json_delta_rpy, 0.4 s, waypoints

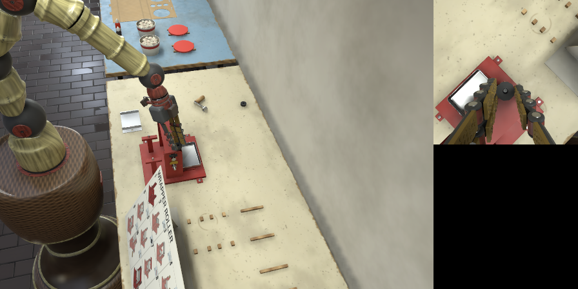R 506 -78 206, 21 -21 -96, -68 -73 1, 27. Base. Camera 383 -959 1176, 20 64 -74, 97 -26 4

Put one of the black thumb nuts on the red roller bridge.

{"arm": {"position": {"x": 3.6, "y": 1.8, "z": -1.1}, "rotation": {"roll": 0.4, "pitch": -0.4, "yaw": -36.3}, "grip": 0.13}, "base": {"forward": 0.1, "left": 0.0, "turn_left": 0.0}}
